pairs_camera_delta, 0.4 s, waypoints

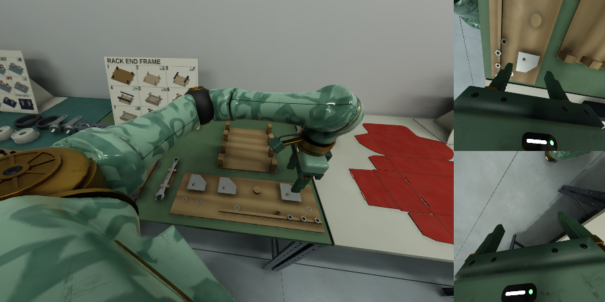R 487 329 16, 1 70 71, -74 -48 47, 110. L 188 72 424, -1 69 73, 12 -72 68, 66. Base. Head 42 46. Camera 448, 0 -70 -72

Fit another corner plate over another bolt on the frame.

R: position x=-1 y=-1 z=+0 | L: position x=+1 y=+50 z=+50 rotation rx=-0.6 ry=+0.3 rz=-0.6 | base forward=+0 left=+0 turn_left=+0.0 | head pan=-0.2 tilt=+0.0
